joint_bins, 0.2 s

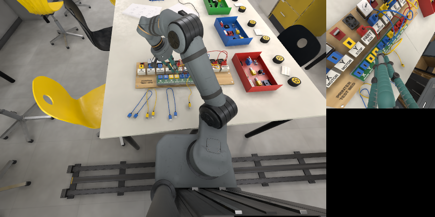R joints 13 -51 43 76 -53 94 14, 574 94 104, 4 -49 -87, 6 -87 49, 18. Torso joints 635. Base. Head 0 63. Camera 4 170 699, 45 0 -89, 0 -100 0

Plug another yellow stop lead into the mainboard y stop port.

121 136 135 120 124 136 126 0 128 128 128 128 128 128
